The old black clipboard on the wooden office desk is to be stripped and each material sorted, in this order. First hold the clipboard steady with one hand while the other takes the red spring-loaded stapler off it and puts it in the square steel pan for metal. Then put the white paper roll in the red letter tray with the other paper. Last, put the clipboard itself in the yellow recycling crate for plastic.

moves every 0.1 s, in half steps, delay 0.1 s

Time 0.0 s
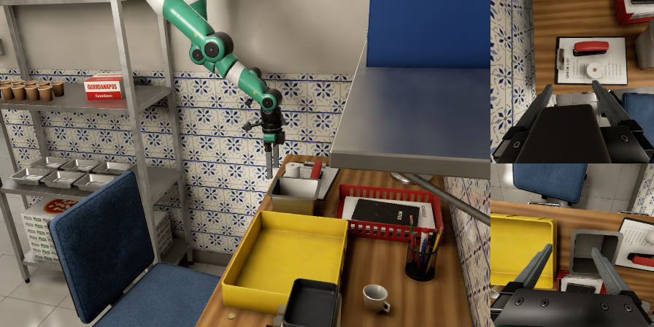C524 R518663601500600500529500596080e477559616 L534662708546588486471500404080e453583732

hold
R502500498
R504502487495498497500
R509502465487494495500
R517502442475490489500
R528498415466484482500
R538492394457478478500
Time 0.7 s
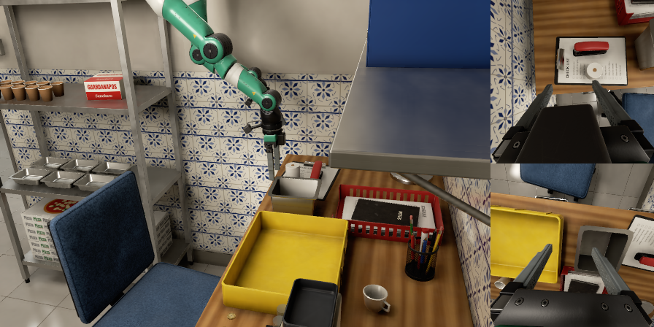C524 R520663594504600491525507596080e477560616 L534662708546588486471500404080e453583732

R547480378446470474500
R560462370437462472500
R568444370433454469500
R576426379428446467500
R580410398424438468500
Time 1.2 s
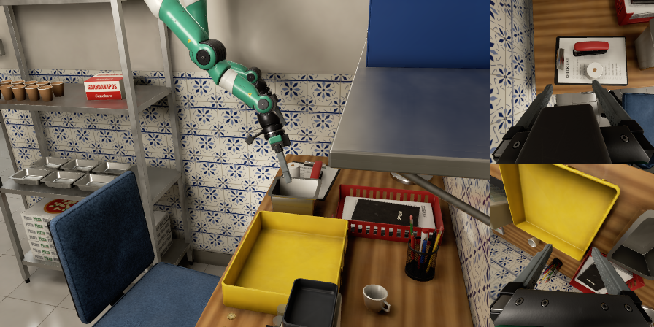C524 R531657569529586458506542590080e471564615 L534662708546588486471500404080e453583732

R580398429421430471500
R576394464422424475500
R572396502423418483500
R576396544422406489500
R604382593412390497500
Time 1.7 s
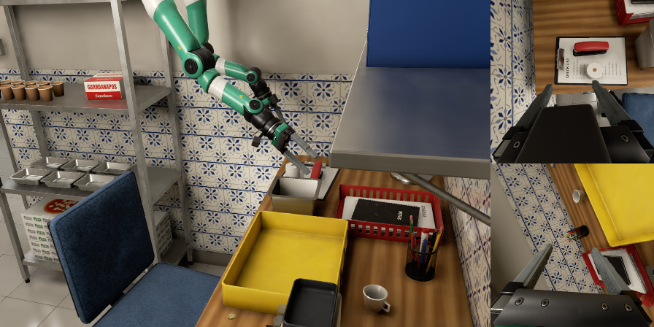C524 R547636558569549447479584551080e462571616 L534662708546588486471500404080e453583732

R632362641396374500500
R639356676386368500500
R617370689384372499500
R583398687389382498500
R550424669397394496500
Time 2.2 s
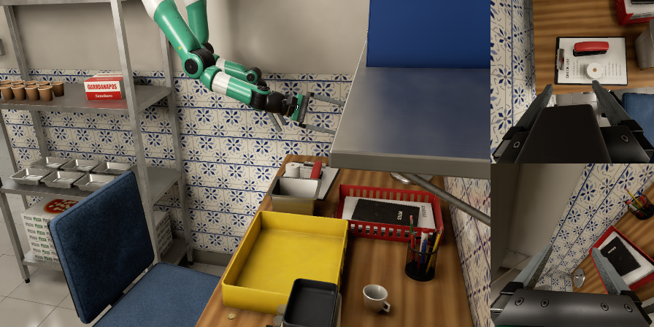C524 R572610588596526496475586456080e462571617 L534662708546588486471500404080e453583732

R525448646409406496500
R507466617424420495500
R496480591438434496500
R493488567452448495500
R492494542469466498500
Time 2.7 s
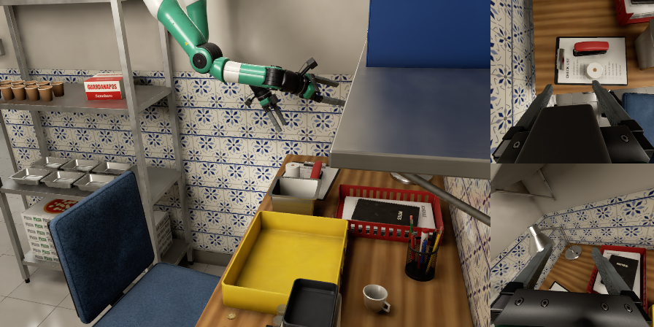C524 R576601615587534536519544412080e468567616 L534662708546588486471500404080e453583733

R495496524484480499500
hold
hold
hold
R498502500498498500482 L503498495500502500470
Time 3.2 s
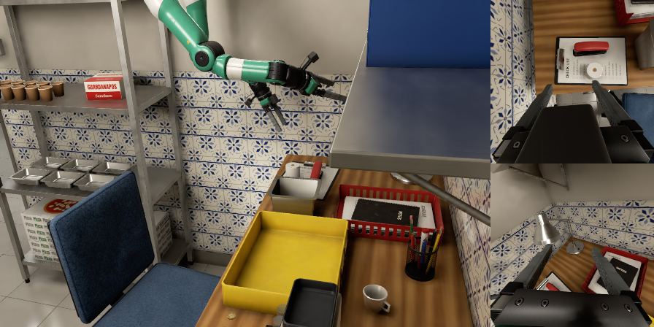C524 R576600619582538542530535411080e470565616 L534662708546588486471500404080e453583732

R491510504492494502500 L518494476500506498500
R481520508483486506500 L535488452500514498500
R470530512475478507500 L552480424497520496500
R462536512469474510500 L560472404497526495500
R455542507466472513500 L560466392495528495500
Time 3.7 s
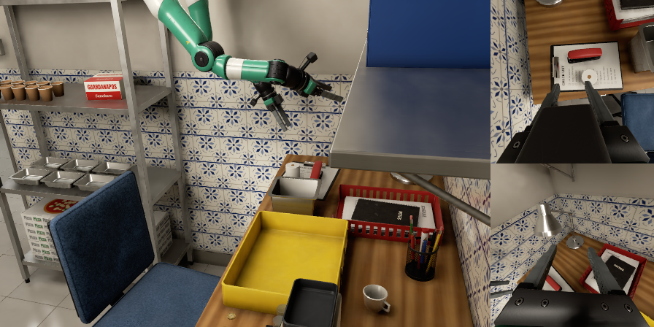C524 R572604620577545545536526411062e470566616 L540660699546587482464500407050e458583731

R452544504466470515500 L557462389497530495500
R449544498467470517500 L551456386495530495500
R445544493467470517500 L544454383495528493500
R440544487467472519500 L538452382495528493500
R438544484465472521500 L531450382495528493500
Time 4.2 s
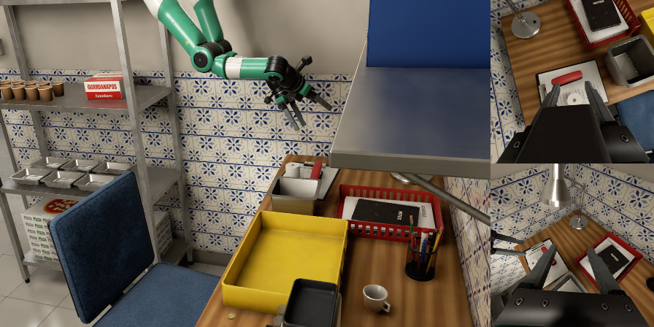C524 R562613620562564546553510416062e469566616 L551652676545584470445500416050e472581723

R436542478466474523500 L525446381495528495500
R434540475468474523500 L519446382495526495500
R433536471470476524500 L514444387495524495500
R434530468472478524500 L507448394497524495500
R445524472478482521500 L503454414497520496500
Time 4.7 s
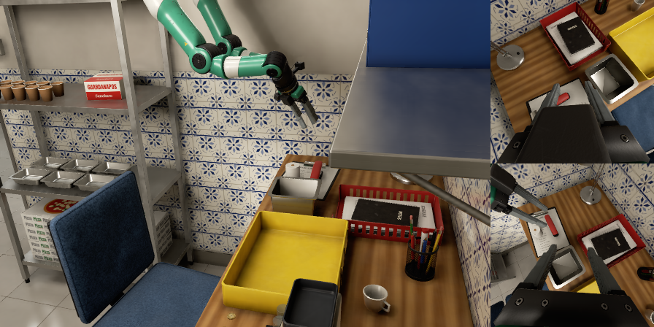C524 R548621615542582539567501426062e468567616 L556641651542581459430500428050e482575712

R456518476483486516500 L501464433497516496500
R473510487490492510500 L500478459
hold
hold
R500500500
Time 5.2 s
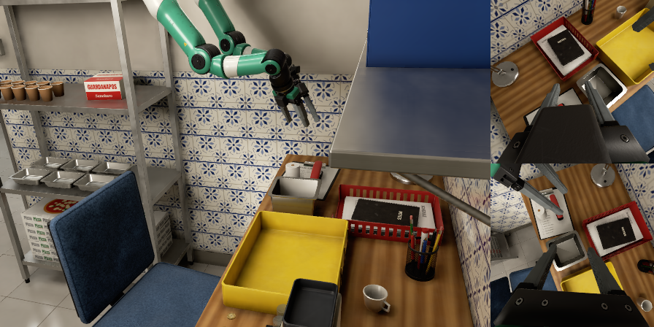C524 R541624612532589533573500431062e467567616 L556635640539580455424500435050e486571706

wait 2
B500501504
B500503514
B500506530
B500510545
B501513557
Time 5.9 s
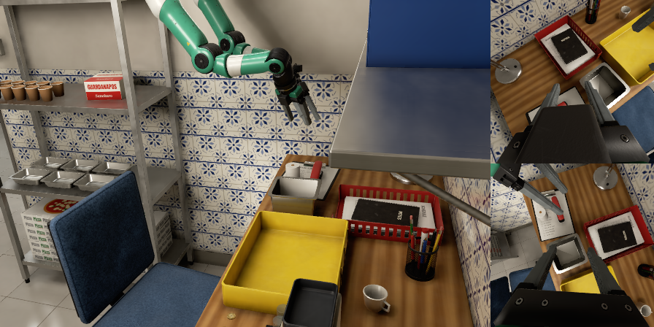C524 R544624617530589534575500434062e470567619 L558635646541580456427500432050e486571709

B501515566
B502516571
B502516573
B503515570
B502514563
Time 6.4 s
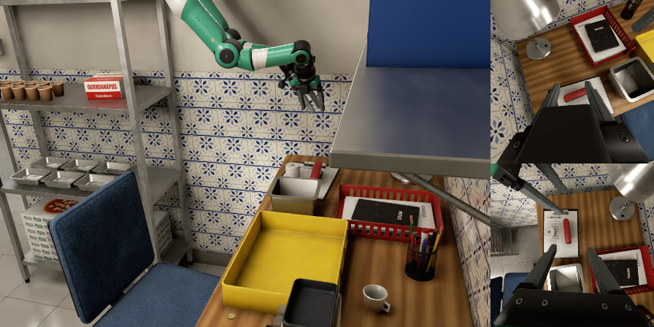C524 R560624652521589541589500455062e488567636 L567635684551580467446500416050e481571727

B502511553
B502508540
B501505525
hold
hold
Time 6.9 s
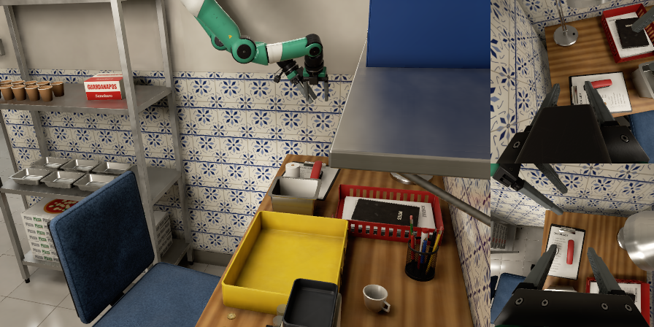C524 R566624679513589544596500471062e498567650 L567635711556580477461500408050e475571739

hold
hold
hold
hold
R500506500 L500506500
R500514500e500514500 L500514500e500514500
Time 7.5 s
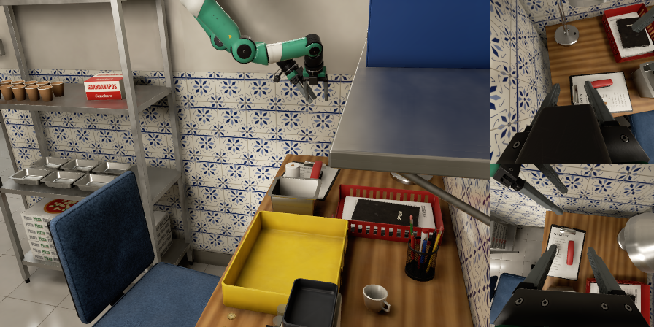C524 R566624679513589544596500471062e498567650 L567635711556580477461500408050e475571739

R500526500e500526500 L500526500e500526500
R500536500e500540500 L500536500e498542500
R500546500e500548500 L500546500e500548500
R500556500e500552500 L500556500e502552500
R500566500e500554500 L500566500e504552499
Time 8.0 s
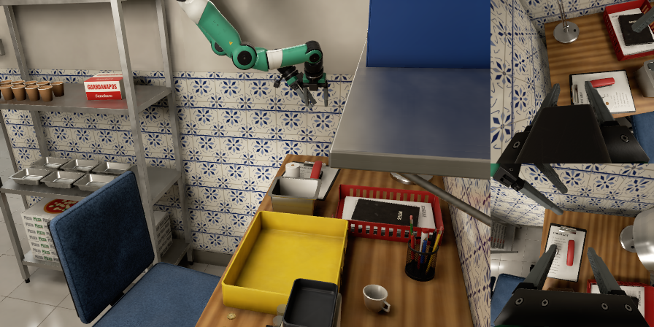C524 R566631679513589544596500471062e498573650 L567642711556580477462500408050e475576739

R500562500e500554500 L500562500e502552500
R500558500e500554500 L500558500e502552500
R500552500e500554500 L500552500e500554500
R500554500e500554500 L500554500e500554500
R500554500e500554500 L500554500e500554500
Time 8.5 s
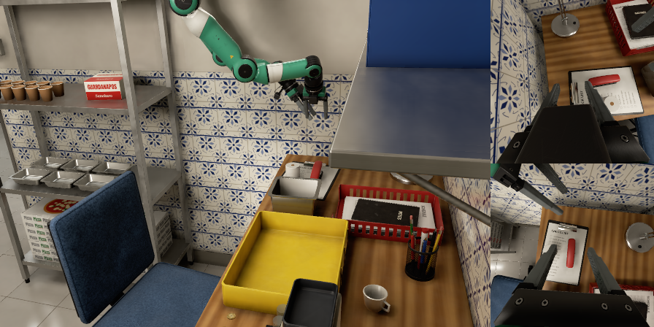C524 R566644679513589544596500471062e498584650 L567654711556580477462500408050e476587739

R500552500e500554500 L500552500e500554500
R500554500e500554500 L500554500e500554500
R500552500e500554500 L500552500e500554500
R500554500e500554500 L500556500e500554500
R500552500e500554500 L500552500e500554500
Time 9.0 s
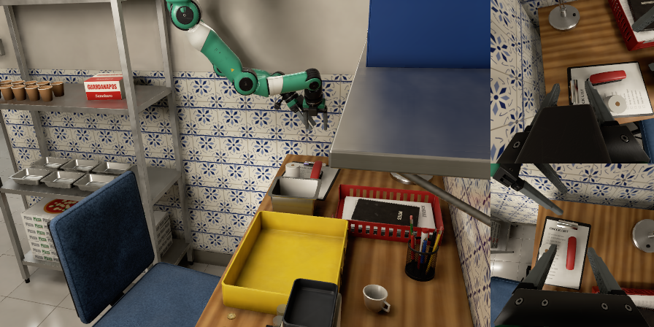C524 R566655679513589544596500471062e498595650 L567666711556580477462500408050e476599739

R500554500e500554500 L500554500e500554500
R500552500e500554500 L500552500e500554500
R500554500e500554500 L500554500e500554500
R500554500e500554500 L500554500e500554500
R500554500e500554500 L500554500e500554500
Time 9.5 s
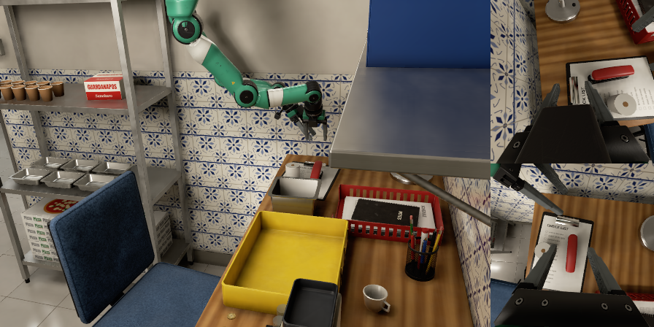C524 R566666679513589544596500471062e498607650 L567677711556580477462500408050e476610739

R500554500e500554500 L500554500e500554500
R500554500e500554500 L500554500e500554500
R500554500e500554500 L500554500e500554500
R500552500e500554500 L500552500e500554500
R500552500e500554500 L500552500e500554500
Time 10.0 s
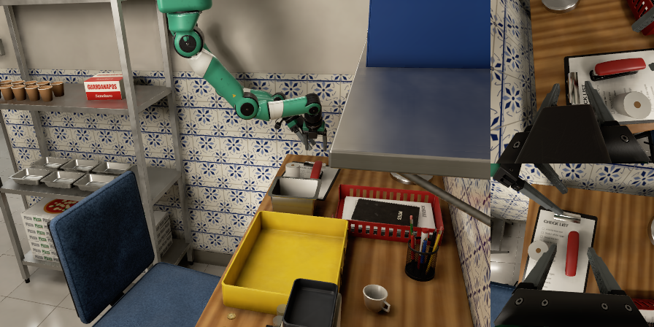C524 R566678679513589544596500471062e498618650 L567688711556580477462500408050e476621739

R500552500e500554500 L500552500e500554500
R500552500e500554500 L500552500e500554500
R500544500e500554500 L500544500e498556500
R500534500e500546500 L500534500e496548501
R500522500e500532500 L500522500e498534500
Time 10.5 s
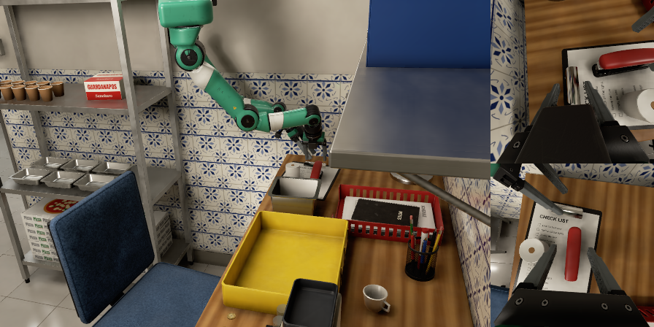C524 R566688679513589544596500471062e498630650 L567699711556580477462500408050e475633739

L500512500
hold
hold
L500512500
L502520500
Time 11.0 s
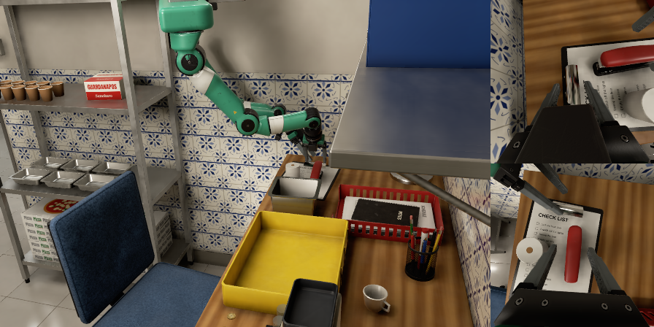C524 R566690679513589544596500471062e498634650 L567701711556580477462500408050e475637739

L504526499
L504528497
L504526497
R502504500 L504522497500500500460
R504518497 L502516500500500500460
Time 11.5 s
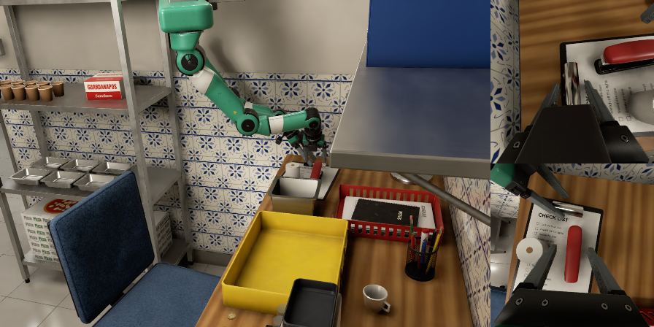C524 R566690679513589544596500471062e498634650 L568706711556580477461500408050e478635738

R507536495 L502508500500500500460
R505550495
R504558497 L500502500500500500465
R502556498498500500500
R500548500 L500504500
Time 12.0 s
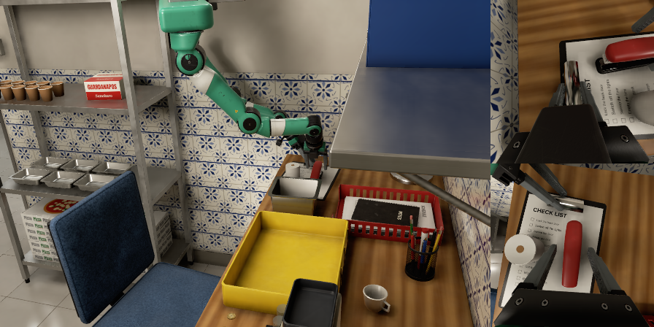C524 R567698678513589544596500471062e500632650 L568707711556580477461500408030e479634738

R500530500
hold
hold
R500500500500500500460
R500500500500500500460
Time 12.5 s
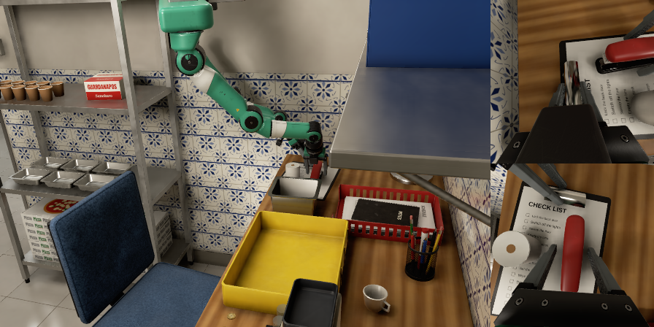C524 R567703678513589543596500471062e501631650 L568707711556580477461500408030e479634738

R500500500500500500460
R500500500500500500460
R500500500500500500460
R500500500500500500490
R500500500500500500490
R500500498500500500490
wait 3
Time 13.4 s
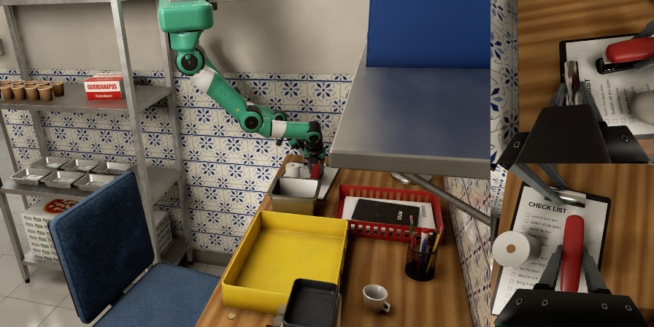C524 R567703678513589543596500471035e501631650 L568707711556580477461500408030e479634738

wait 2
R500476498500502500500
R499448496500504500500
R498410490500508500500
R494388483500514500500
R487382464500520500500
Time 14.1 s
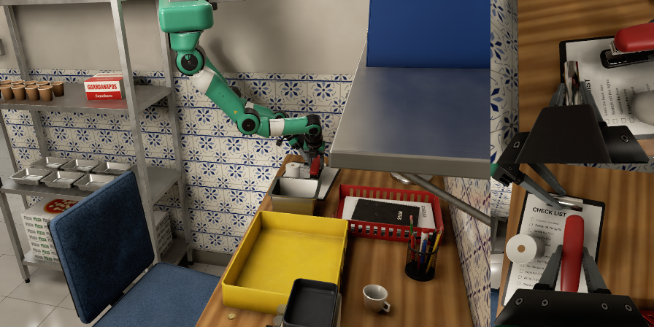C524 R567694677514589543595500468035e499633650 L568707711556580477461500408030e479634738

R476390444500528500500
R465418415500534500500
R455446397500540500500
R450474384500544500500
R447492378500544500500
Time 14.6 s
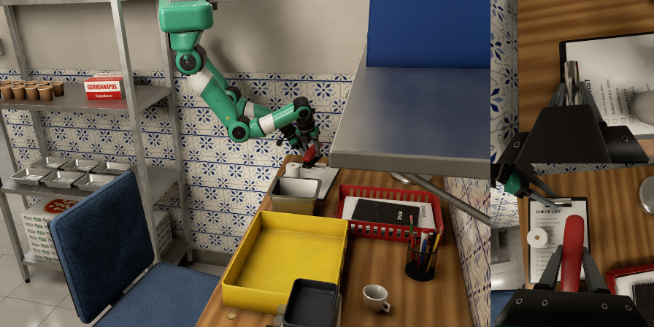C524 R560676663524589538585499448035e491638646 L568708711556580477461500408030e479634738

R446500374500544500500
R446504372500544500500
R446504372500544500500
R446506374500544500500
R447504380500542500500
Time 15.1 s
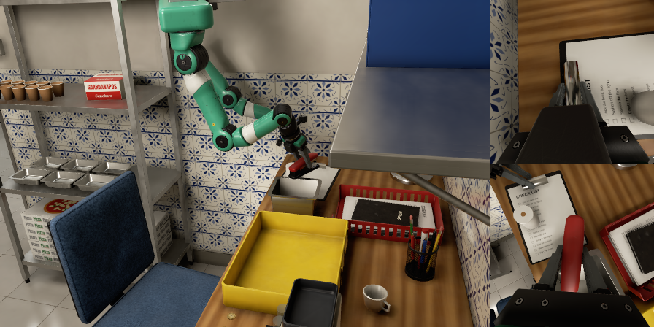C524 R549676637535589529564499424035e478644639 L568708711556580477461500408030e479634738

R452504391498540500500
R462502412498532500500
R472502434498524502500
R484502460
R492500481500506500500
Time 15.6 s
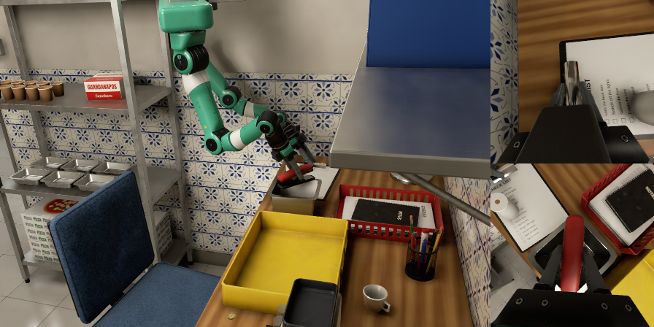C524 R541676617541589519545499410035e471646636 L568708711556580477461500408030e479634738

hold
R500500498
hold
hold
R500522498
R498548498500502502500
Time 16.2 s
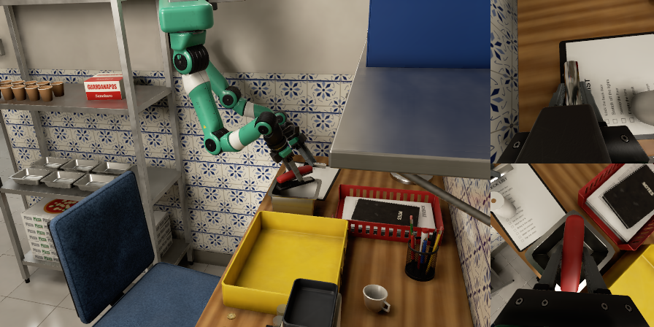C524 R540677616542589519543499410035e471646635 L568708711556580477461500408030e479634738

R498578498
R498592500
R498594500
R498586500
R498568500
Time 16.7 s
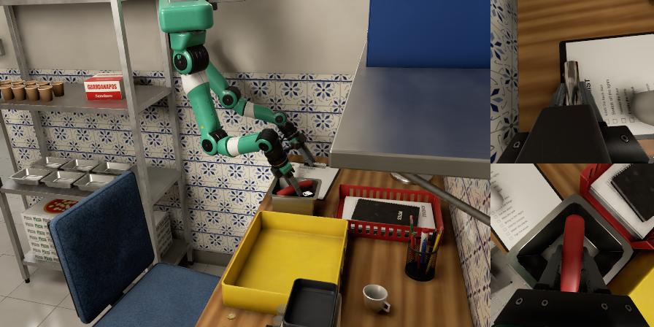C524 R540693616541589519543500410035e467647638 L568708711556580477461500408030e479634738

R498550498
R498534498
R498526498
R500516500
hold
